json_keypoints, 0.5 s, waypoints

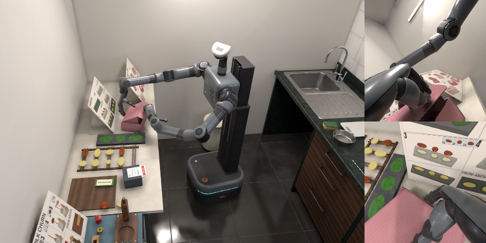R 708 -197 115, -47 58 -66, 75 -13 -65, 96, tips 17 -13 122, 29 102 125, 6 107 125, -18 107 121. L 563 -129 142, 10 -81 -58, -7 57 -82, 0, tips 16 -40 123, 24 -51 125, 6 -50 124, -13 -51 121. Base. Camera 884 1717 1475, -24 -75 -61, -96 29 3
{"right": {"points": [764.3, -267.5, 193.9, 664.4, -189.9, 152.2, 751.3, -205.1, 76.9], "thumb": [16.7, -12.7, 121.9], "index": [28.6, 101.9, 124.8], "middle": [5.6, 107.0, 124.6], "ring": [-18.0, 106.7, 121.1]}, "left": {"points": [550.9, -31.5, 211.0, 561.8, -123.1, 133.5, 563.3, -134.5, 149.8], "thumb": [16.5, -40.1, 123.2], "index": [23.9, -51.5, 124.6], "middle": [5.6, -50.0, 124.4], "ring": [-12.9, -51.3, 120.8]}, "base": [0.0, 0.0, 0.000]}

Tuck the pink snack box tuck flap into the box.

{"right": {"points": [754.5, -263.7, 183.0, 654.7, -186.2, 140.6, 741.6, -202.2, 65.4], "thumb": [16.8, -12.3, 122.3], "index": [29.3, 106.6, 123.1], "middle": [5.6, 107.5, 124.7], "ring": [-18.2, 105.8, 121.1]}, "left": {"points": [551.0, -32.0, 210.8, 561.7, -123.5, 133.3, 563.2, -135.0, 149.6], "thumb": [17.7, -43.2, 122.3], "index": [23.8, -49.0, 123.7], "middle": [5.6, -49.0, 123.3], "ring": [-13.4, -51.5, 120.8]}}
